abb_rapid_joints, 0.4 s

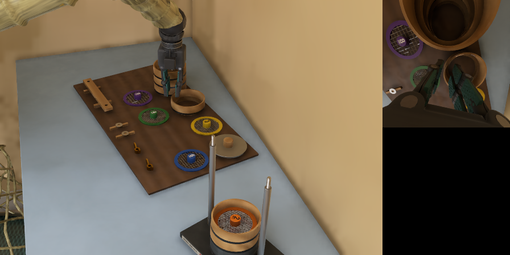R joints 114 2 48 91 -60 -53 -9, 719 147 78, -1 0 -100, 98 -20 -1, 24. Torso joints 602. Base. Camera 693 -1276 942, 5 81 -58, 100 -6 0
MoveAbsJ [113.6,1.9,48.3,91.1,-60.2,-52.6,-8.9], vmax, fine, tool0;
g_MoveTo 23.5;
Set_torso [602.5];
Set_base [0.0,0.0,0.0];

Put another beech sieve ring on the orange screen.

MoveAbsJ [111.1,1.3,47.3,90.2,-62.1,-51.0,-8.3], vmax, fine, tool0;
Set_base [-0.1,0.0,0.0];
